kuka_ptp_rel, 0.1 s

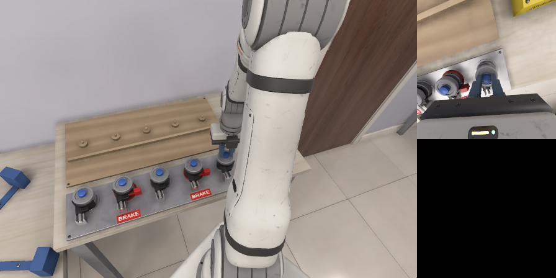R joints 49 19 134 -1 27 -7, 302 -276 953, -1 0 -100, -66 -76 1, 21. Torso joints 553. Base. Camera 50 155 1594, 39 -52 -76, -74 -66 6

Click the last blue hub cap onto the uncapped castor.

PTP_REL {A1 -0.01, A2 0.41, A3 0.03, A4 -0.01, A5 -0.43, A6 0.02}
GRIP(10.0)
